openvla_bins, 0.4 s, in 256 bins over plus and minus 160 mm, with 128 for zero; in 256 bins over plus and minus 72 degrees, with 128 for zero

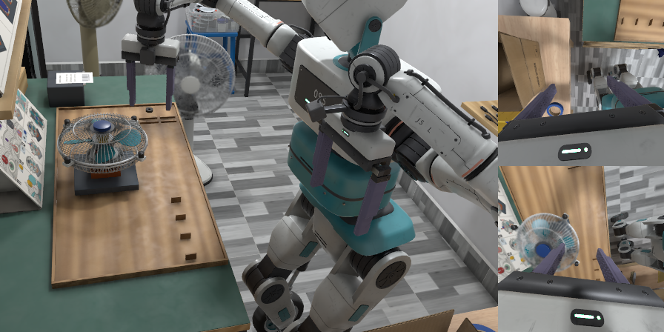R -249 -161 1284, -11 81 58, 99 13 2, 80. L 159 65 903, -10 81 58, -45 -56 70, 128. Base. Camera 865, 10 -81 -58

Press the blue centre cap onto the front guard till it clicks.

139 128 132 128 128 128 159 128 128 128 128 128 128 255 128 128 128
